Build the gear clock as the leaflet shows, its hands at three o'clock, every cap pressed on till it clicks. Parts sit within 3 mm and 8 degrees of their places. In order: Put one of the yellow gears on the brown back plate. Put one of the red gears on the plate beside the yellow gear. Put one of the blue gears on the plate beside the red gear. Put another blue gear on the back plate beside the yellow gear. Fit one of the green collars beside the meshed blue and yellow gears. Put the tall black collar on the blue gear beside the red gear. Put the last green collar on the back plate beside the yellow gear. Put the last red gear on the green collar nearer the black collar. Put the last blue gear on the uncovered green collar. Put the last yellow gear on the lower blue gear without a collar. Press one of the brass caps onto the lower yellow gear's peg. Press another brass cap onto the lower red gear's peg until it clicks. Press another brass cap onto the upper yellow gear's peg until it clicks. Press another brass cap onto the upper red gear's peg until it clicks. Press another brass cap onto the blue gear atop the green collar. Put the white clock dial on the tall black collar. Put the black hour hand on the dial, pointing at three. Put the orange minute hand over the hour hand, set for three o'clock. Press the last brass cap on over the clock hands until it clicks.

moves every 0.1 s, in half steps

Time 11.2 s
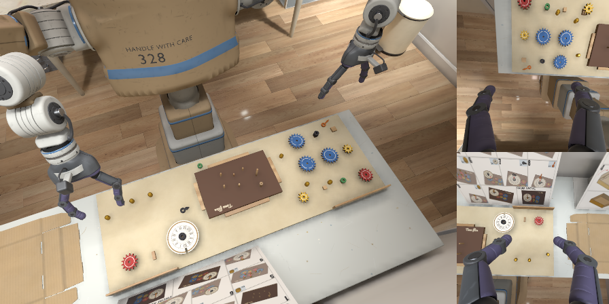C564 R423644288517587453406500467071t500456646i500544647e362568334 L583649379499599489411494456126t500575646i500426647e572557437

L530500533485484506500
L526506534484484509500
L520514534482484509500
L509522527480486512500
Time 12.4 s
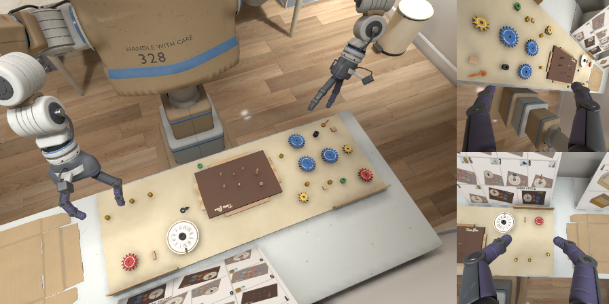C564 R424644288517587453406500467071t500456646i500544647e362568334 L567664370459577452439437452126t500575646i500426647e588600461

L403492425491514527500e524568434
Re502498499 L402488427493516521500e519550418
L408488434498516509500e517528408
L413488438499518496500e512508399
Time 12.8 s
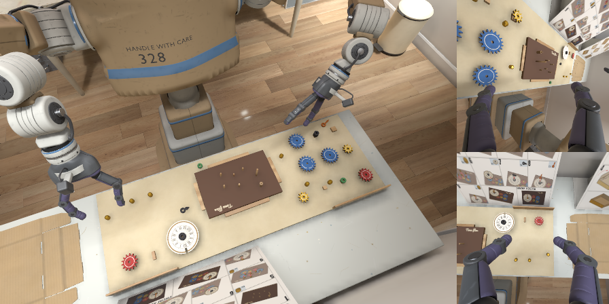C564 R423644288517587453406500467071t500456646i500544647e362568334 L547663355445571455441429461126t500575646i500426647e592611445

L426490447501518487500e505488401
L441488456501516479500e499474405
L455486462501514473500e493458411
L466484468499512467500e484442417
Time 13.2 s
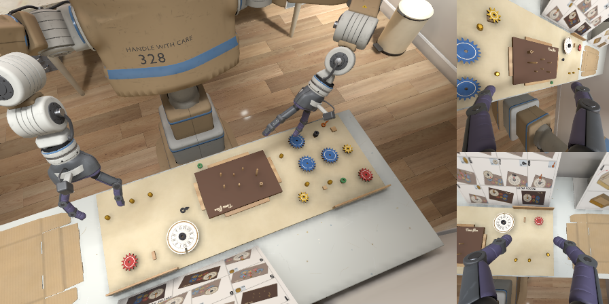C564 R423644288517587453406500467071t500456646i500544647e362568334 L536661346452579462426440468126t500575646i500426647e592606425

L484482471498508463500e476432426
L497478474498504461500e473428437
L512476476497502459500e467424445
L523472477495500460500e463422456
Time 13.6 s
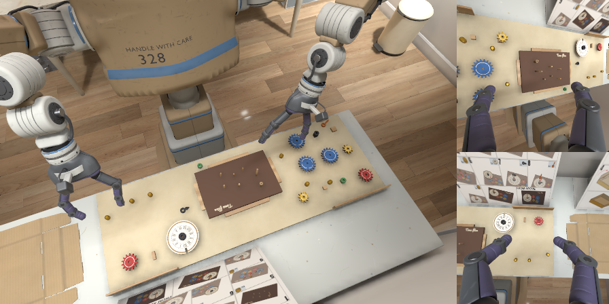C564 R423644288517587453406500467071t500456646i500544647e362568334 L537657340475589462412463472126t500575646i500426647e586591412

L530468480493498460500e462426467
L533466483492496463500e463432477
L538462486493494465500e462436483
L539462490494494469500e466444490
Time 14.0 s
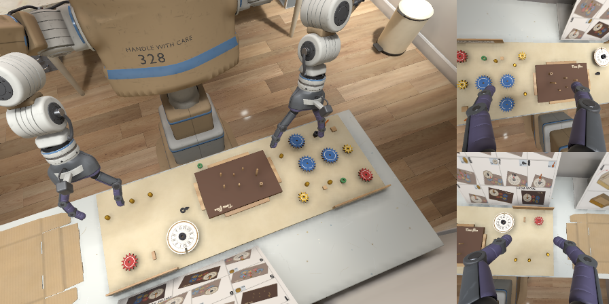C564 R423644288517587453406500467071t500456646i500544647e362568334 L545651336499590457406485470126t500575646i500426647e579576408

L535464491493494473500e467450494
L531468494494494477500e472460495
L524472498495496481500e479470497
L518478499496496486500e485480498
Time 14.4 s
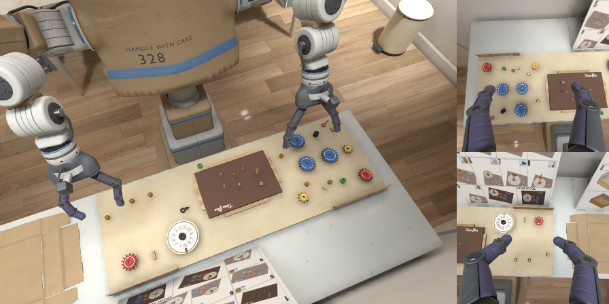C564 R423644288517587453406500467071t500456646i500544647e362568334 L552645335514587454406498467126t500575646i500426647e573568408

L510486499496498493500e489488497
hold
L501496502499500498500
hold
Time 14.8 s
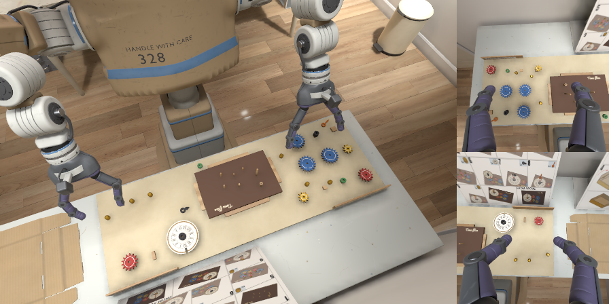C564 R423644288517587453406500467071t500456646i500544647e362568334 L553644334517587453406500466126t500575646i500426647e572566408

L499498502
Lt500496500i500505500
L510502508500492500500t500488500i500512500
L524506512500484500500t500488500i500512500
L531510514500480500500t500490500i500511500
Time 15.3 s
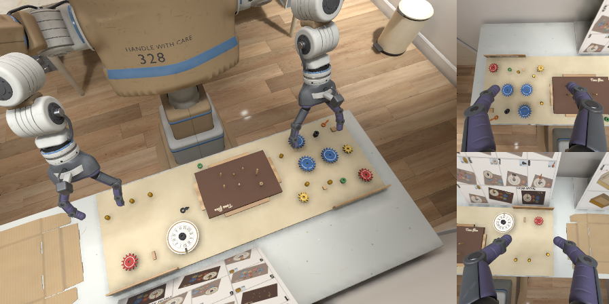C564 R423644288517587453406500467071t500456646i500544647e362568334 L555644335519587454407500463116t500567646i500434647e573566408

L533512514500480500500t500493500i500511500
L533512514500480500500t500495500i500511500
L531512514500480500500t500495500i500511500
L531512514500480500500t500494500i500511499
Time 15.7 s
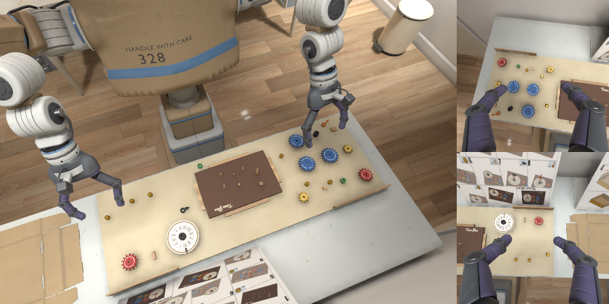C564 R423644288517587453406500467071t500456646i500544647e362568334 L563648338526587457414500448091t500557646i500449647e574568408

L529514515500480500500t500493500i500511495
L528514513500478500500t500492500i500512490
L530514513499478498500t500492500i500513485
L530514513499480498500t500492496i500511488
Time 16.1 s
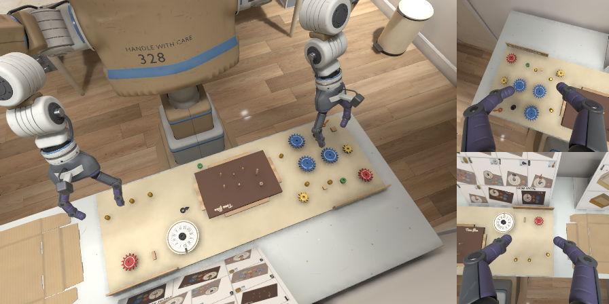C564 R423644288517587453406500467071t500456646i500544647e362568334 L569651340532587462423500436067t500548646i500464638e575570408

L528516513500480500500t500492493i500504493
L528516513500480500500t500492491i500503498
L528516513500480500500t500488487i500503499
L528516513500480500500t500489490
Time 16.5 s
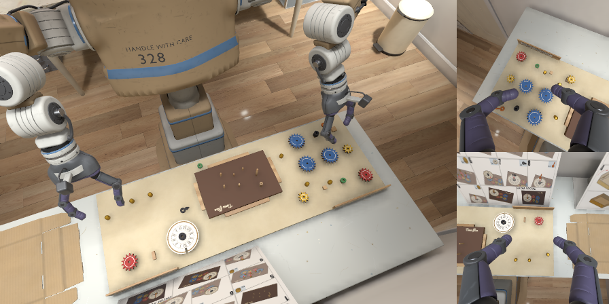C564 R423644288517587453406500467071t500456646i500544647e362568334 L576655343537587467433500425049t500536637i500470631e576572407

L526518514500480500500t500492496i500503499
L526520514499480498500t500497503i500513495e496506486
L526520512499480498500t500505502i500500501
L526518512500480500500t500501497i500498501
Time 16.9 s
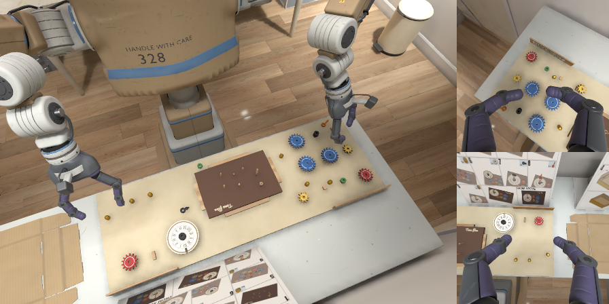C564 R423644288517587453406500467071t500456646i500544647e362568334 L582660345542587473445500416034t500530634i500479628e576574405

L526520512500480500500
L526522512500480500500t500497497
L524522512500480500500t500498499
L523522510499480498500t500498500
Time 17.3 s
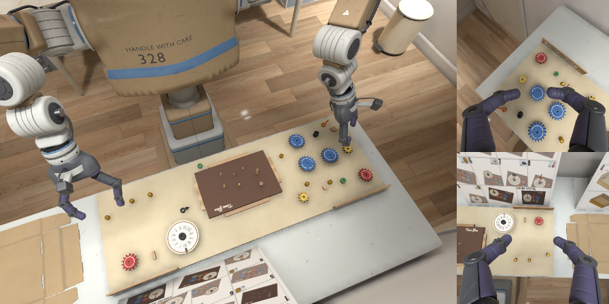C564 R423644288517587453406500467071t500456646i500544647e362568334 L588665347545587479458500409040t500529630i500473630e577577403

L523524510499480498500
L522526511500480500500
L519526509500480500500
L519526509500480500500
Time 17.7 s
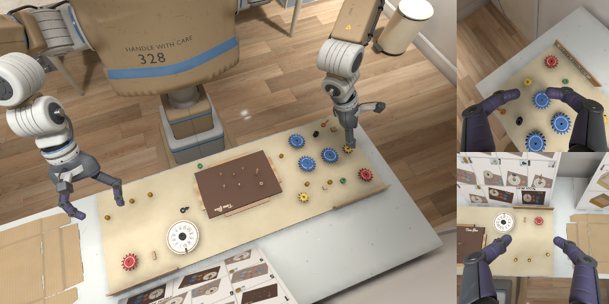C564 R423644288517587453406500467071t500456646i500544647e362568334 L593671349547587486472500404038t500528630i500473630e577581400

L519526509499480498500
L517528508499480498500
L514530507500480500500
L512530507498480501500
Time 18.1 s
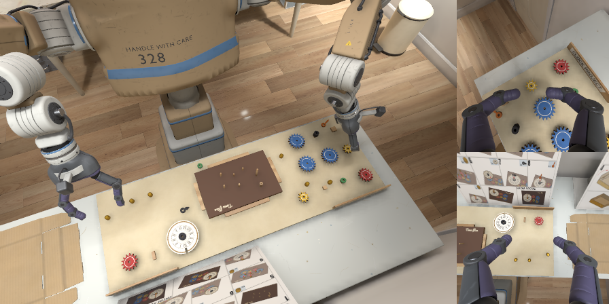C564 R423644288517587453406500467071t500456646i500544647e362568334 L597677350549587494487501401038t500528630i500473630e576586396

L512530507498480501500
L512532505500480500500
L510534506499480498500
L505534505499480498500e492538477
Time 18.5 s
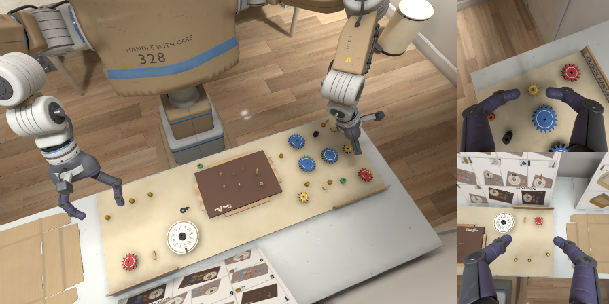C564 R423644288517587453406500467071t500456646i500544647e362568334 L599685351550587501502500400038t500528630i500473630e575591392

L505532503500482500500e492542477
L503532503500482500500
L501532502500480500500
L501522502
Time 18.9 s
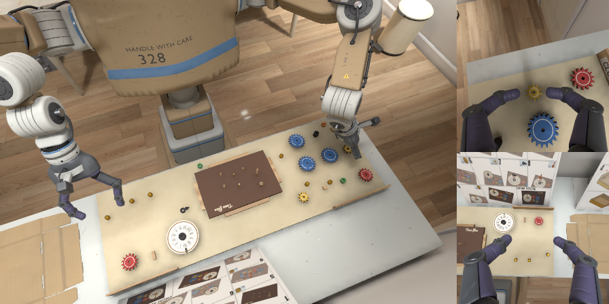C564 R423644288517587453406500467071t500456646i500544647e362568334 L600692352549587508516501401038t500528630i500473630e573599387

L498506501498496501500
hold
L499496502
hold
